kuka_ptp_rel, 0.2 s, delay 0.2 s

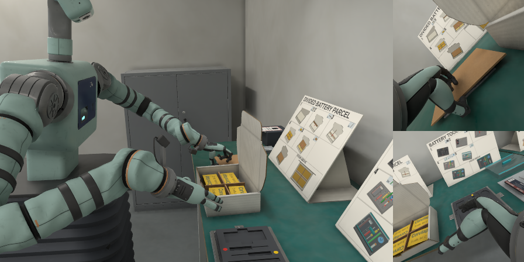R joints -7 55 1 133 67 -58 110, 410 -250 136, 27 84 -47, 81 -47 -36, 81, tips 13 -10 103, 18 89 104, 3 90 105. L joints 38 58 -57 108 19 -69 103, 533 259 11, 30 4 -95, -95 -10 -30, 19, tips 13 -17 91, 14 -61 90, 5 -37 59. Torso joints 237. Base. Camera 373 -940 463, 5 97 -25, 100 -6 -4

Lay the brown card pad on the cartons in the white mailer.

L: PTP_REL {A1 1.44, A2 -0.88, A3 -0.07, A4 -2.89, A5 0.61, A6 1.87, A7 -1.55}
L: GRIP(28.5)
